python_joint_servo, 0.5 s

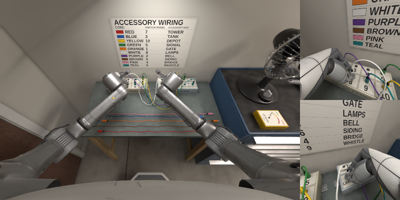R joints 28 13 -38 88 -8 -70 97, 718 -87 83, 31 39 -86, 78 -62 0, 0, tips 16 38 135, 17 61 136, 7 48 68, -11 47 60. L joints 26 23 -37 93 -1 -67 97, 717 160 82, 31 -40 -86, -79 -62 1, 0, tips 17 -39 134, 17 -63 136, 7 -49 68, -11 -46 61. Torso joints 855. Base. Head 0 54. Camera 128 1 703, 58 0 -81, 0 -100 0
right.servo_j([0.487, 0.233, -0.656, 1.541, -0.141, -1.229, 1.692])
right.gripper.move(0.000)
right.move_thumb(0.016, 0.038, 0.135)
right.move_index(0.017, 0.061, 0.136)
right.move_middle(0.007, 0.048, 0.068)
right.move_ring(-0.011, 0.047, 0.060)
left.servo_j([0.459, 0.404, -0.651, 1.617, -0.015, -1.175, 1.688])
left.gripper.move(0.000)
left.move_thumb(0.017, -0.039, 0.134)
left.move_index(0.017, -0.063, 0.136)
left.move_middle(0.007, -0.049, 0.068)
left.move_ring(-0.011, -0.046, 0.061)
torso.move(0.855)
base.move(0.000, 0.000, 0.000)
head.move(0.002, 0.949)

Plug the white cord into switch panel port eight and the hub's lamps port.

right.servo_j([0.487, 0.231, -0.656, 1.524, -0.139, -1.214, 1.694])
right.move_thumb(0.018, 0.056, 0.129)
right.move_index(0.020, 0.042, 0.130)
right.move_middle(0.007, 0.048, 0.069)
left.servo_j([0.459, 0.400, -0.652, 1.603, -0.017, -1.166, 1.689])
left.move_thumb(0.019, -0.053, 0.130)
left.move_index(0.020, -0.048, 0.130)
left.move_ring(-0.011, -0.046, 0.060)
head.move(0.004, 0.948)
